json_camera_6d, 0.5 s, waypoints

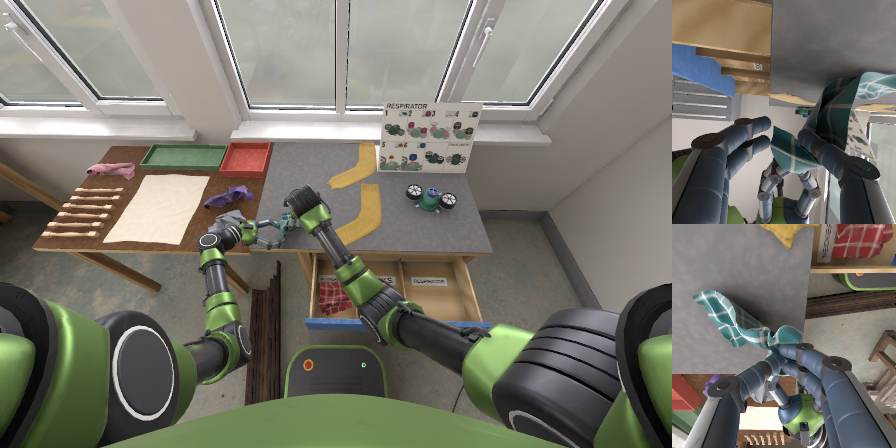R -150 -5 851, -28 51 82, 6 86 -51, 0, tips 0 -8 145, 12 4 146, -12 5 147. L -200 40 884, 94 11 32, -8 -85 53, 29, tips 0 24 145, 12 -22 147, -12 -22 146. Base. Head 0 57. Camera 1601, 0 -54 -84
{"right": {"position": [-0.150, -0.005, 0.851], "rotation": [0.959, 0.093, 0.267, 0.059, 0.858, -0.510], "gripper": 0.000, "thumb": [0.000, -0.008, 0.145], "index": [0.012, 0.004, 0.146], "middle": [-0.012, 0.005, 0.147]}, "left": {"position": [-0.200, 0.040, 0.884], "rotation": [-0.329, 0.522, 0.787, -0.082, -0.846, 0.527], "gripper": 0.029, "thumb": [0.000, 0.024, 0.145], "index": [0.012, -0.022, 0.147], "middle": [-0.012, -0.022, 0.146]}, "base": [0.000, 0.000, 0.000], "head": [0.002, 0.999]}

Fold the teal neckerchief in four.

{"right": {"position": [-0.150, -0.005, 0.851], "rotation": [0.960, 0.092, 0.265, 0.059, 0.858, -0.511], "gripper": 0.000, "thumb": [0.000, 0.018, 0.130], "index": [0.012, -0.015, 0.135], "middle": [-0.012, -0.018, 0.135]}, "left": {"position": [-0.199, 0.038, 0.880], "rotation": [-0.328, 0.523, 0.787, -0.083, -0.846, 0.527], "gripper": 0.019, "thumb": [0.000, 0.020, 0.145], "index": [0.012, -0.017, 0.147], "middle": [-0.012, -0.017, 0.146]}, "base": [0.000, 0.000, 0.000], "head": [0.002, 0.999]}
